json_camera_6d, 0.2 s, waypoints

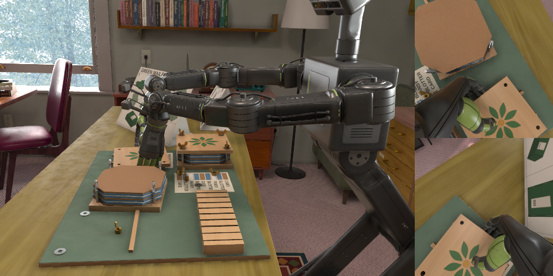R -249 18 1399, -5 92 -39, -31 35 88, 63, tips 15 10 124, 21 88 125, 4 88 125, -13 86 121, -27 87 109. L -218 60 1261, -33 40 85, 3 -90 44, 62, tips 15 -10 124, 21 -87 125, 4 -87 125, -12 -85 122, -28 -87 109. Base. Camera 508, 2 -95 -31
{"right": {"position": [-0.249, 0.018, 1.399], "rotation": [-0.948, -0.168, -0.270, -0.314, 0.351, 0.882], "gripper": 0.063, "thumb": [0.015, 0.010, 0.124], "index": [0.021, 0.088, 0.125], "middle": [0.004, 0.088, 0.125], "ring": [-0.013, 0.086, 0.121], "little": [-0.027, 0.087, 0.109]}, "left": {"position": [-0.218, 0.060, 1.261], "rotation": [-0.945, -0.165, -0.282, 0.027, -0.900, 0.436], "gripper": 0.062, "thumb": [0.015, -0.010, 0.124], "index": [0.021, -0.087, 0.125], "middle": [0.004, -0.087, 0.125], "ring": [-0.012, -0.085, 0.122], "little": [-0.028, -0.087, 0.109]}, "base": [0.000, 0.000, 0.000]}

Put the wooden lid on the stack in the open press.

{"right": {"position": [-0.248, 0.012, 1.391], "rotation": [-0.947, -0.167, -0.274, -0.317, 0.362, 0.877], "gripper": 0.049, "thumb": [0.015, 0.009, 0.124], "index": [0.021, 0.083, 0.126], "middle": [0.004, 0.084, 0.126], "ring": [-0.013, 0.085, 0.121], "little": [-0.027, 0.087, 0.109]}, "left": {"position": [-0.219, 0.050, 1.263], "rotation": [-0.946, -0.166, -0.279, 0.033, -0.904, 0.425], "gripper": 0.048, "thumb": [0.015, -0.009, 0.124], "index": [0.021, -0.083, 0.125], "middle": [0.004, -0.084, 0.126], "ring": [-0.012, -0.085, 0.122], "little": [-0.028, -0.087, 0.109]}, "base": [0.000, 0.000, 0.000]}
